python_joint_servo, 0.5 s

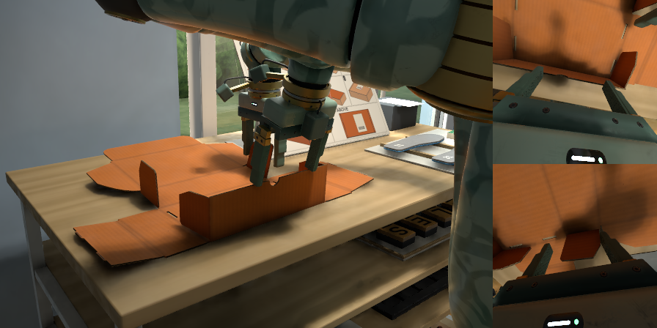R joints 87 6 -76 57 110 -114 1, 602 -51 49, 1 0 -100, 100 -8 1, 87. L joints 111 24 -107 121 104 -90 122, 433 62 84, 26 -1 -97, -7 -100 0, 109. Torso joints 280. Base. Camera -51 585 322, 71 -64 -31, -67 -74 0
right.servo_j([1.521, 0.112, -1.324, 0.996, 1.915, -1.994, 0.013])
right.gripper.move(0.087)
left.servo_j([1.942, 0.421, -1.859, 2.108, 1.817, -1.574, 2.121])
left.gripper.move(0.109)
torso.move(0.280)
base.move(0.000, 0.000, 0.000)

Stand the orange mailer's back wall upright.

right.servo_j([1.555, 0.178, -1.346, 1.182, 2.031, -2.066, 0.174])
right.gripper.move(0.084)
left.servo_j([1.927, 0.398, -1.879, 2.083, 1.813, -1.581, 2.121])
left.gripper.move(0.110)
torso.move(0.279)
